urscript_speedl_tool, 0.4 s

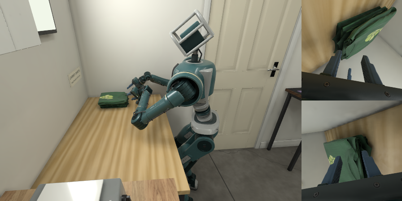R -194 563 1374, -77 64 9, 64 76 10, 44. L -173 555 1207, -67 48 56, -63 -77 -10, 44. Base. Camera 1458, -1 44 90, 100 2 0

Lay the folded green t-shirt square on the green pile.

speedl(in_tool([-0.019, -0.043, -0.038, 0.05, -0.08, 0.41]), a=5) # right
rq_move(152) # right
speedl(in_tool([-0.018, 0.058, -0.050, -0.08, -0.02, 0.54]), a=5) # left
rq_move(152) # left
set_base([0.000, 0.000, 0.000])
